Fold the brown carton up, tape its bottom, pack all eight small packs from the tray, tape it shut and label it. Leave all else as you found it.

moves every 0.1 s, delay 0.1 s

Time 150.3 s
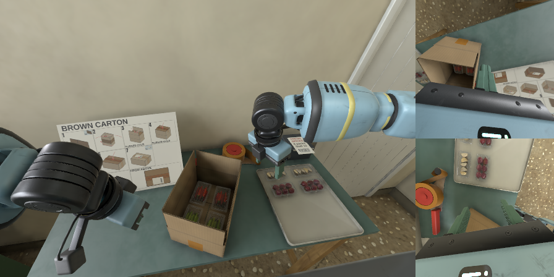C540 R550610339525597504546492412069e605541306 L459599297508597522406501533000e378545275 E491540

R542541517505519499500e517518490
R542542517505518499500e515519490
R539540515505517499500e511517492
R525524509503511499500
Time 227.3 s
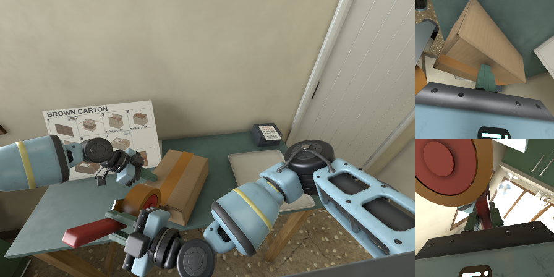C540 R444598293406500534474562426022e559576314 L451630346556581516473499596000e381557277 E491540

R513454535482499507500 L497488500
R514449538481500507500 L488479505
R511450535482499507500 L477478508
R495455524494492506500 L471480509e494491494
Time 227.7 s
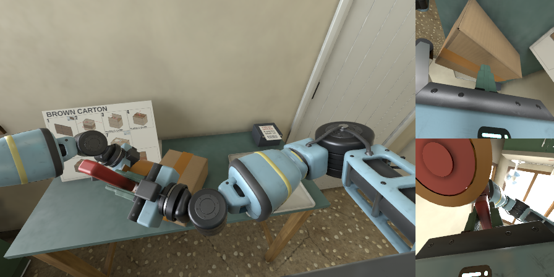C540 R449576308405501533469533411022e571565316 L447623346555582516473500596000e380554276 E491540

R480461515507485504500e499475503 L473481510
R477470511513482499500e492471503 L483489506
R481481512514482494500e492478502 L494498501
R488492517514484489500e493484501
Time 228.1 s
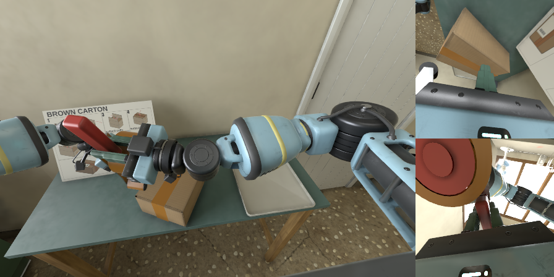C540 R443562315401496514486536408022e574554318 L438617349556582515473500596000e378551274 E491540

R494505523513487485500e493489501 L501500497500500500535
R500514528512490482500 L499497480
R505521532510494480500 L496493462
R512525535508497478500 L494492453
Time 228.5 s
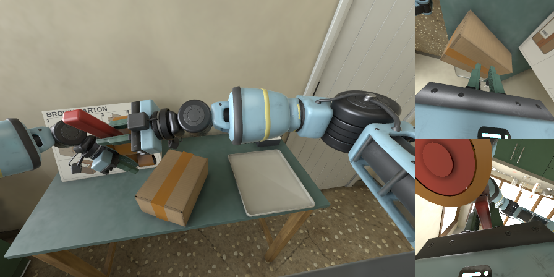C541 R440564326402520492517553417022e570548318 L438616343555582516473500596026e375551271 E491540

R517528537507499477500 L495491451e477490465
R523530539505501477500 L496491452e479490464
R528531540503503477500 L497492456
R532532539502505477500e491481498 L498496472
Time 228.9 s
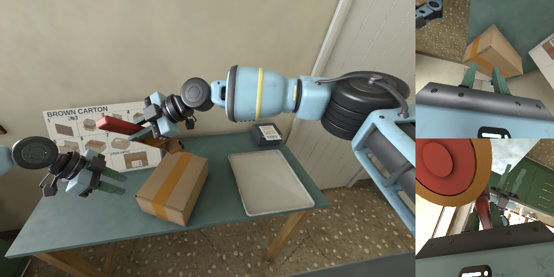C540 R447575340413548493534551421022e567540318 L436612326555582516473499596035e365547256 E491540

R535530537502506477500e490481497
R539529536501508478500e490484498
R541528534499509478500e490488498
R543526531498510478500e489491498
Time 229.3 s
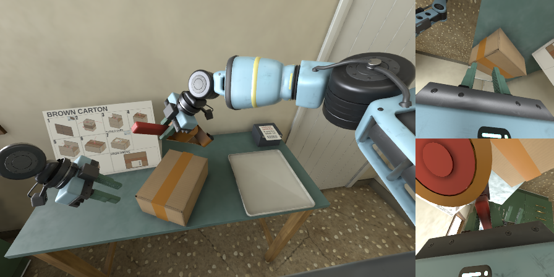C540 R465590358437578501542536417022e564533316 L436611318556582516473500596035e362546250 E491540

R545523527498511479500e490493498
R547520523498511479500e491495498
R548520521497512479500e493501499
R548519517496513480500
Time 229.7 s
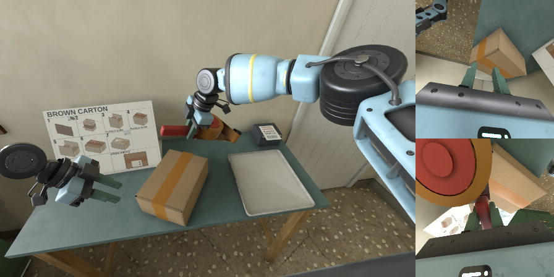C540 R485600370465593505536518409022e560531316 L436611319556582516473500596035e362546250 E491540

R549517514496513481500
R548513510496513481500e497509502
R545511506495513482500e497513502
R527507502497508489500
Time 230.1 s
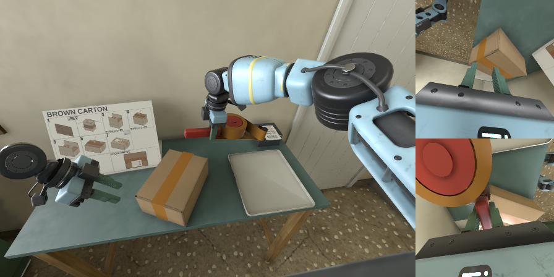C540 R506607376493600502520503402022e558533317 L436611319556582516473500596035e362546250 E491540

R509503501499502495500
hold
R499500499
hold
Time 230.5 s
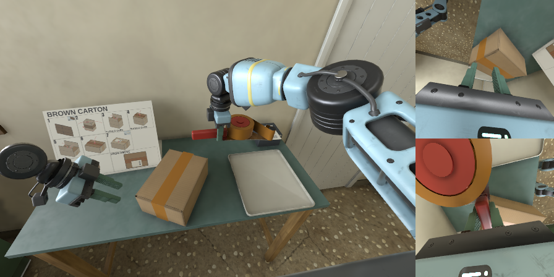C540 R511608376499600500516500401022e557536317 L436611319556582515473500596035e362546250 E491540

B501501500
B507504500
B518511500
B530518500
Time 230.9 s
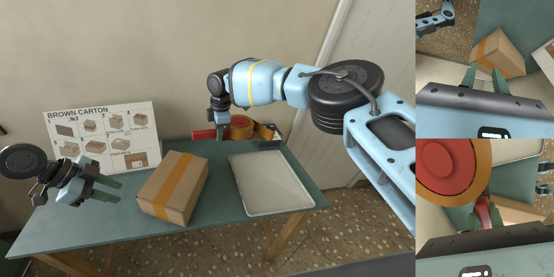C540 R510608377499600500516500401022e557536317 L435611319555582516473500596035e362546250 E491540

R497501504500500498500 B540525500
B547529500
B550530499
B548529499
